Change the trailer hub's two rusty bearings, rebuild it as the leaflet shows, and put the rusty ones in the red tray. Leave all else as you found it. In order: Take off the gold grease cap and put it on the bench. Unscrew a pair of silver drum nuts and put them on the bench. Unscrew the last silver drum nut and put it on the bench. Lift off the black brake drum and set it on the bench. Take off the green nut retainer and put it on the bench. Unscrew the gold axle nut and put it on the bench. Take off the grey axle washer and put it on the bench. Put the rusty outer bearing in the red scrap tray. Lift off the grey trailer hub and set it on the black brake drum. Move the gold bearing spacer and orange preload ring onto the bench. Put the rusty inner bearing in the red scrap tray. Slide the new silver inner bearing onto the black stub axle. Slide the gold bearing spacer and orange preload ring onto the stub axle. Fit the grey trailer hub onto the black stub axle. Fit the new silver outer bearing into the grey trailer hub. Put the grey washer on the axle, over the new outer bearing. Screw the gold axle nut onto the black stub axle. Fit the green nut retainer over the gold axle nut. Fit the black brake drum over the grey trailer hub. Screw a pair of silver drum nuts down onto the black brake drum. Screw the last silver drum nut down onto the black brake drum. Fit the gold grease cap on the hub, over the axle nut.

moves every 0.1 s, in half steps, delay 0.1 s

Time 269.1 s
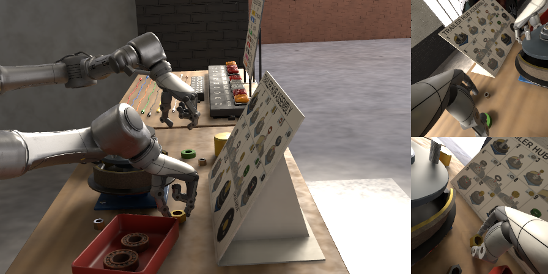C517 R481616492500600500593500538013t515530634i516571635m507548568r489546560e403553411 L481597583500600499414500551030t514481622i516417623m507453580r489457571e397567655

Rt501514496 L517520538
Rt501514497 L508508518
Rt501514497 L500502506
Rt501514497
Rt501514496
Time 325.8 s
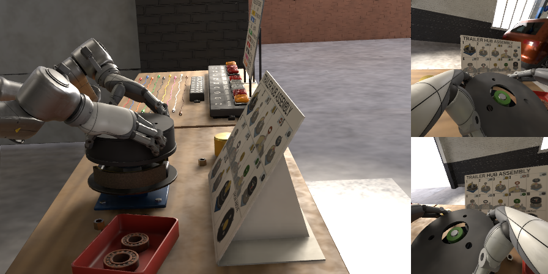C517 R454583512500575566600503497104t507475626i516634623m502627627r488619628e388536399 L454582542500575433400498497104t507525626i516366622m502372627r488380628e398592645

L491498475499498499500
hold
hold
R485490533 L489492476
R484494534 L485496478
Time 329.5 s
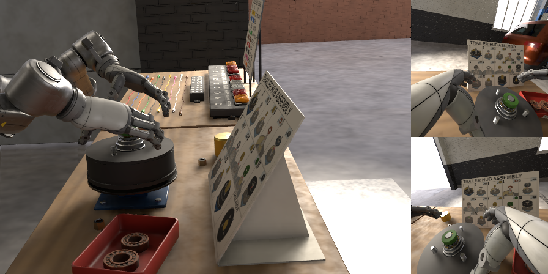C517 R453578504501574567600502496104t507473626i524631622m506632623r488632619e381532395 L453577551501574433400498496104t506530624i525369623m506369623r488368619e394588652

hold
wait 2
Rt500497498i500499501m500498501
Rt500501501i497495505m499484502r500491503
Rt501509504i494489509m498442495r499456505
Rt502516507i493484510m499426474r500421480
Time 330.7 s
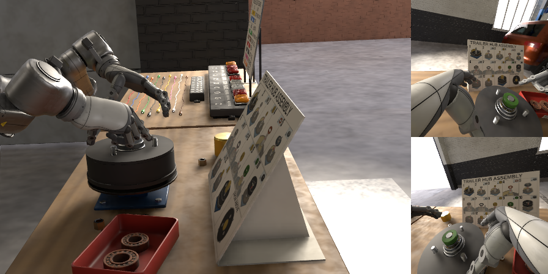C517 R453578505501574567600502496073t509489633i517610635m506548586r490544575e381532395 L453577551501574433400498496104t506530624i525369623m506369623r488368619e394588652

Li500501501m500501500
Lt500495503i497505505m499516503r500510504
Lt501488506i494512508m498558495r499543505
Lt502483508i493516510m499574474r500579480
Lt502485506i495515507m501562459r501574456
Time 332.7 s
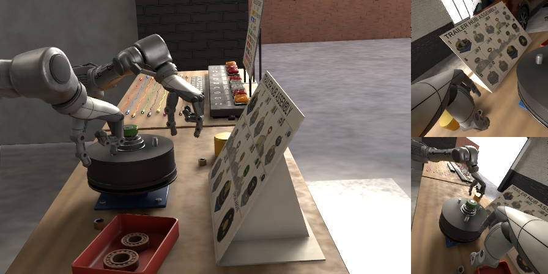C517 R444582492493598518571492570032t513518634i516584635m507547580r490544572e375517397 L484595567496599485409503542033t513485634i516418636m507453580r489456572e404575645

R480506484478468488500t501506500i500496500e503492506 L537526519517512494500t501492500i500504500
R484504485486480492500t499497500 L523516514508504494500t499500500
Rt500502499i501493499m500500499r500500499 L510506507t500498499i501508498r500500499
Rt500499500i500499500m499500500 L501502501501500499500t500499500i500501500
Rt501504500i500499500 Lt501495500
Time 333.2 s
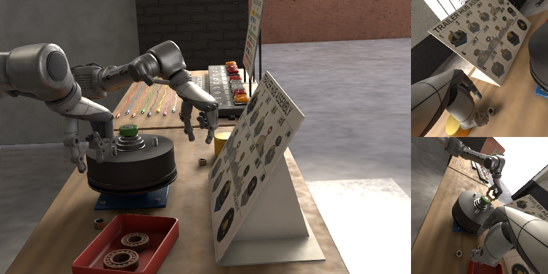C517 R440584487500600501550499586020t514524634i517573635m507547580r490544571e374516397 L494601572500600500414500551020t514477634i517428635m507453580r489456571e407574641

Rt500502500i500499500 L497498500
Rt500509499i500491498m500500498r500500498 Lt500494499i500506499m500500499
Rt500501500i499500500m501500500r500500501 Lt500499500i499500500m500500501
R497510500t500503500i500498500r500500501 L499510501500504500500m500500501
R497528500t499497501i499505501m500500502 L499530501500514500500
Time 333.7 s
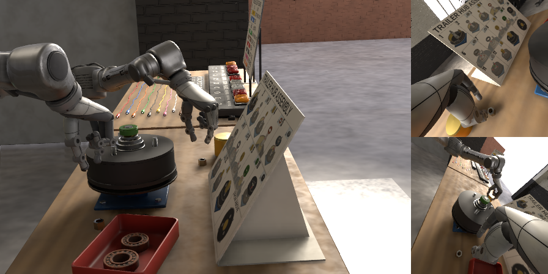C517 R440584487500600501550499586013t515529633i517570635m507547579r490544570e375516397 L494601572500600500414500551015t515472634i516428635m507453580r489456571e407574641

R497546500 L500548503500518500500i500499500
R499552501 L499552501500512500500
R496556502 L499550501500506500500t500497500i500505500
R496554502 L497542500t501494500i500506500
R497554500e520522505 L497528500t501494500i500506500
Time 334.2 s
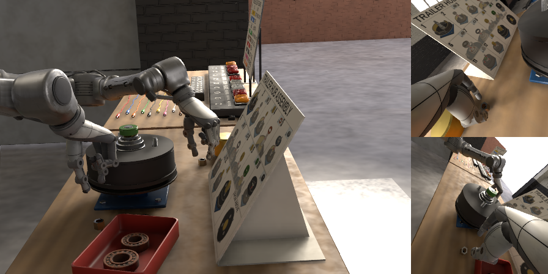C517 R440596488500600500550500586017t515527634i516573635m507547581r490544571e378520397 L494613572500600500419500559015t515472634i516428636m507453581r489456571e406580641

R499556499 L497512500i501506500
R497556500 Lt501497500
R497556500 Lt500497500
R497552500t501505500i500497500 Li500504499
R500544500t501506500i500494500 Lt501491497i502511496m500500497r500500498
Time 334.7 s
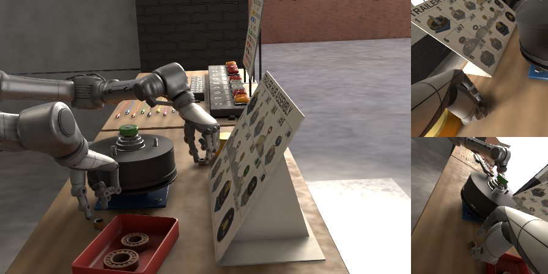C517 R440611488500600500550500586017t515527634i516573635m507547581r490544571e382527397 L494616572500600500419500559007t516467634i517434636m507453581r489456571e405582641

R499532501t501506500i500496500 Lt502484495i503518494r500500497
Rt501505500i500496500 Lt501482494i503519493m500500496r500500497
R497502500t501504500i501496500 Lt502482494m500500497r500500497
Ri500496500 Lt502482494m500500497r500500497
Rt500503499i500497499m500500499 Lt502482494m500500497r500500497
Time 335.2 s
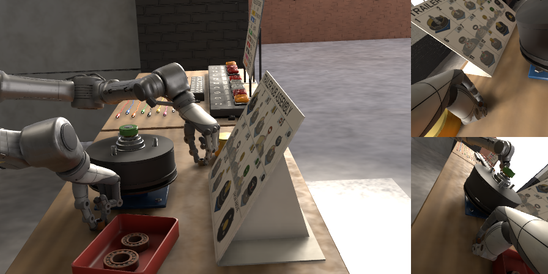C517 R440616488500600501550499586006t516535634i517568636m507547581r490544571e384532397 L494616572500600500419500559005t516466634i517436635m507453576r489456567e405582641

Rt501510497i501490497m500500497r500500497 Lt502482494m500500497r500499497
Rt502517494i503484494m500500496 Lt502482494m500500497r500499497
Rt502518494i503484494r500500497 Lt502482494m500500497r500499497
Rt502518494i503483494m500500497r500500497 Lt502482494m500500497r500499497
Rt501518494m500500497r500500497 Lt502482494m500500497
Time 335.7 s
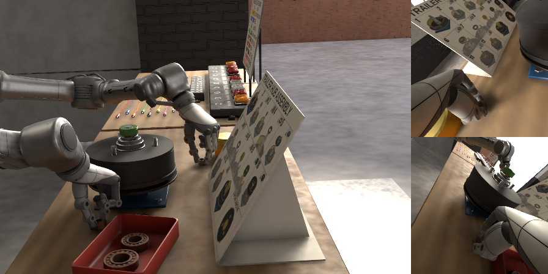C517 R440616488500600501550499586004t516536634i517566635m507547577r490544568e384532397 L494616572500600500419500559005t516466634i517436635m507452572r489455562e405582641

Rt501518494m500500497r500500497 Lt501482494m500500497r500499499
R497484500t501518494m500500497r500500497 Lt501482494m500499498r500499499
R496460496500498500500t502518494m500500497r500501497 Lt501482494m500499498
R497428497500488500500t502518494m500500497r500501497 Lt501482494
R500400500497474500500t502518494m500500497 Lt501482494
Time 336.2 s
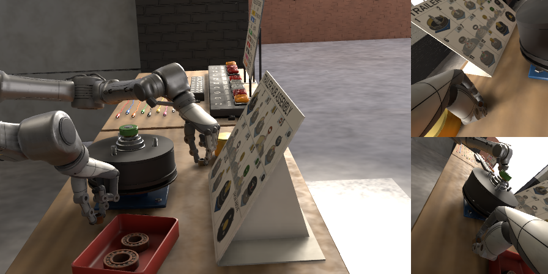C517 R440611487500600501549499587004t516536634i517566635m507547572r490544563e382530396 L494616572500600500419500559005t516466634i517436635m507451568r489454560e405582641

R507382513497460500500t502518494m500500497r499501498 L497482500499498499500t501482494
R513376529499448501500t502518494m500501497 L497456500500492500500t501482494
R525384549500442503500t502518494r499501499 L488426492500476500500t501482494
R537394563500438503500t502518494m500501499r500501499e578496572 L473404482500452500500t501482494
R547410578500436503500t502518494e596502597 L455398471500430500500t501482494
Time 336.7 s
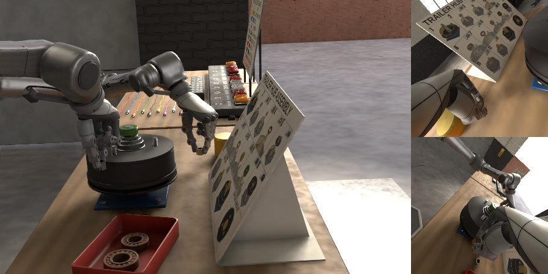C517 R444583493500600500512500599004t516536634i517566635m507548568r489546561e384519402 L492606571500600500413500549006t516466634i517436635m507451567r489454560e406579641

R556424589500434500500t502518494e605510619 L442400462500420500500t501482494
R560444596500432500500t502518494e611522641 L431410451501418501500t501482494
R566462599499430501500t502518494e606530667 L422416445501418501500t501482494e545436435
R562486595499432501500t502518494e591538677 L415426439501418501500t501482494e543402431
R552510585500440500500t502518494e569544671 L409436439501418501500t501482494e539374427
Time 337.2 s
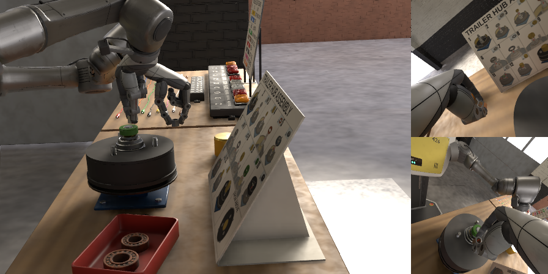C517 R460568516499600500454499589004t516536634i517566635m507548568r489546560e409522433 L476583560501600499402501482005t516466634i517436635m507451567r489454560e413567633

R536528561499456499500t502518494e545538636 L409446436503418503500t501482494e522332422
R519538535499474499500t502518494e525532587 L412456439503416503500t501482494e503304412
R507530513499488499500t502518494 L417464446503420503500t501482494e488318406
R501516501t502518494 L424476450503428503500t501482494e482360406
L437492459502442504500t501482494e485408417
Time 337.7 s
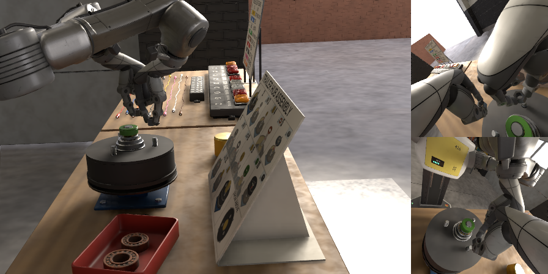C517 R467574527499600500431499572004t516536634i517566635m507548568r489546560e419530460 L455572546502600500438501422005t516466634i517436635m507451567r489454560e416527614

L454510470500460503500t501482494e490444438
L470516482500478503500t501482494e493470461
L487510493500490503500t501482494e498488482
Lt501482494
L497498500t501482494
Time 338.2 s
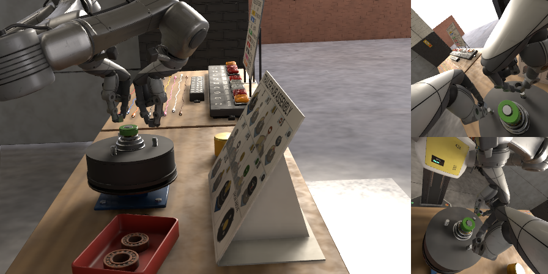C517 R467575527499600500431500572004t516536634i517566635m507548568r489546560e419530460 L447574540501600500460500408005t516466634i517436635m507451567r489454560e413512601

Lt501482494
Lt501482494
Lt501482494
R497504500 L497504500t501482494e500500497
R497516500 L499516501t501482494e496490493
R499526499 L499524501t501482494e494488492
R500526500 L499526501t501482494e497492492
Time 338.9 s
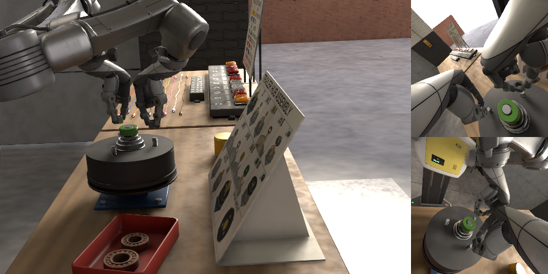C517 R467576527499600500431500572004t516536634i517566635m507548568r489546560e419531460 L447576540500600500460500409005t516466634i517436635m507451567r489454560e413511600

R499524501 L497524500t501482494e500496492
R497522500 L497522500t501482494e500496492
R496516499 L497516500t501482494e501498493
R497506500 Lt501482494
Lt501482494
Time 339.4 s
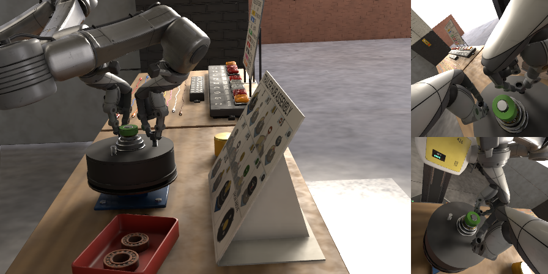C517 R468583527499600500431500572004t516536634i517566635m507548568r489546560e420534459 L447582540500600500460500409006t516466634i517436635m507451567r489454560e412508598

Lt501482494
Lt501482494
Lt501482494
Lt501482494
Re504520504 Lt501482494
Re507538501 Lt501482494
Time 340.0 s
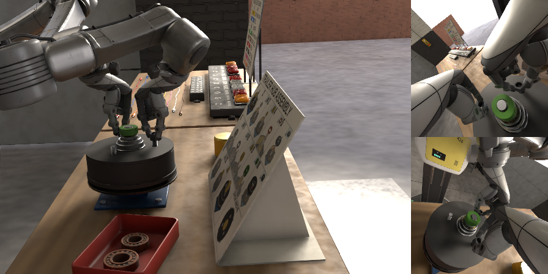C517 R468583527499600500431500572004t516536634i517566635m507548568r489546560e420534459 L447582540500600500460500409006t516466634i517436635m507451567r489454560e412508598

Re510552501 Lt501482494
Re510556504 Lt501482494
Re510560510 Lt501482494
Re507558513 Lt501481494
Re505552515 Lt501482494
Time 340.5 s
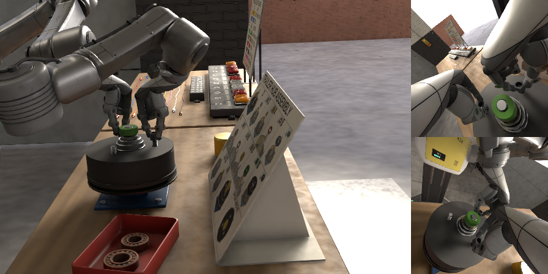C517 R468583527499600500431500572004t516536634i517566635m507548568r489546560e422545458 L447582540500600500460500409006t516466634i517436635m507451567r489454560e412508598

Lt501482494i503517494
Lt501481494
Lt502481494
Lt502482494
Lt502482494
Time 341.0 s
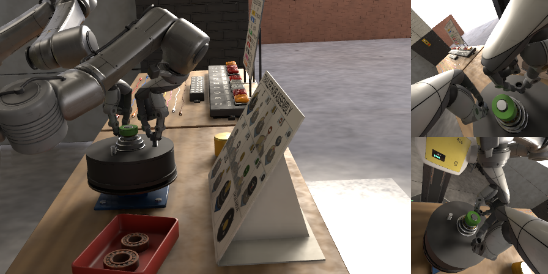C517 R468583527499600500431500572004t516536634i517566635m507548568r489546560e423552459 L447582540500600500460500409006t516466634i517436635m507451567r489454560e411509598

R497504500 L499504501t502482494e504500496
R497514500 L499514501t502482494e504498493
R497516500500524500500 L497516500500526500500t502482494e494488506
R497512500500568500500 L499512501500570500500t502482494e488492544
R497500497501604499500 L499500501500604500500t502482494e484504584
